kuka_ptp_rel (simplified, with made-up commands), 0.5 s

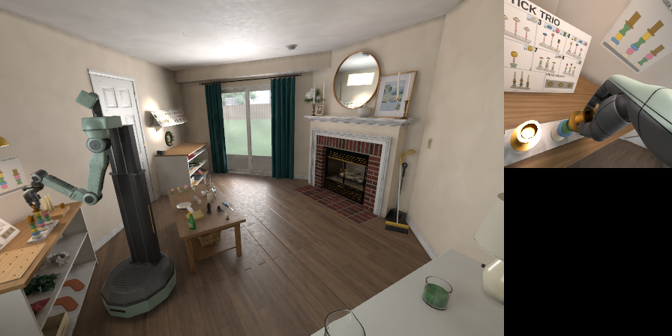R joints 69 13 118 -16 -97 19, 232 -509 218, -1 0 -100, -9 -100 0, 17, tips 19 31 149, 21 81 151, 8 54 84, -14 50 74. Torso joints 685. Base. Camera 1353 1292 853, -94 -16 -29, -15 99 -4

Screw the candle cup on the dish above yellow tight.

GRIP(4.5)
SET_thumb({thumb_x -20.1, thumb_y 11.0, thumb_z -0.5})
SET_index({index_x 18.9, index_y -10.2, index_z -0.6})
